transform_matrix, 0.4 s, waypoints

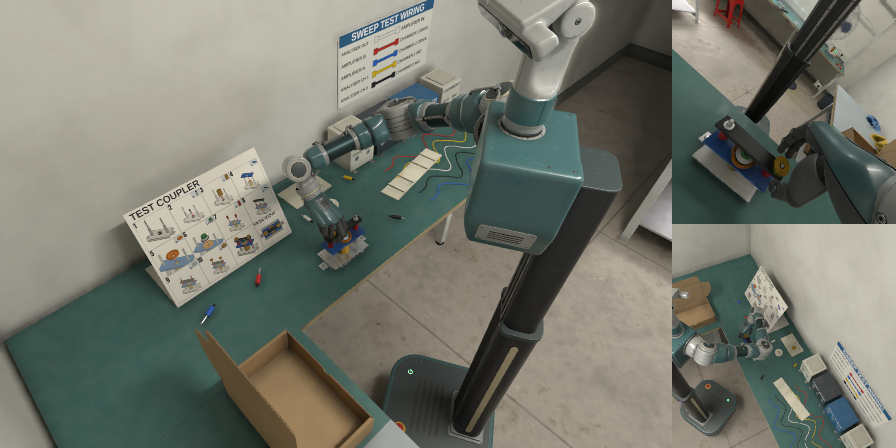R 442 -111 131, 0 0 -100, -93 36 0, 39, tips 15 19 124, 24 73 125, 6 74 125, -10 40 66, -22 39 59. Base. Camera 167 746 1113, 20 -66 -72, -96 -29 0
matrix: -0.365 -0.931 0.002 0.442 -0.931 0.365 -0.004 -0.111 0.002 -0.004 -1.000 0.131; gripper: 0.039; thumb: 0.015 0.019 0.124; index: 0.024 0.073 0.125; middle: 0.006 0.074 0.125; ring: -0.010 0.040 0.066; little: -0.022 0.039 0.059
base: 0.000 0.000 0.000

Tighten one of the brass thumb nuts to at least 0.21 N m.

matrix: -0.373 -0.928 0.001 0.443 -0.928 0.373 -0.003 -0.110 0.003 -0.002 -1.000 0.132; gripper: 0.028; thumb: 0.015 0.024 0.124; index: 0.024 0.067 0.125; middle: 0.007 0.067 0.125; ring: -0.010 0.040 0.065; little: -0.021 0.039 0.060
